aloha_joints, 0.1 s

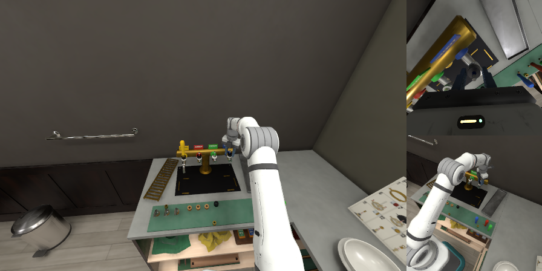R joints -7 48 66 0 66 31, 733 79 226, 0 0 -100, -41 -91 0, 36. Torso joints 552. Base. Camera 13 162 806, 84 11 -53, 13 -99 0
[-0.117, 0.835, 1.148, -0.001, 1.155, 0.543, 0.33, 0.552, 0.000, 0.000, 0.000]

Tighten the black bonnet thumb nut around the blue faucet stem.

[-0.117, 0.837, 1.146, 0.000, 1.156, 0.062, 0.33, 0.552, 0.000, 0.000, 0.000]
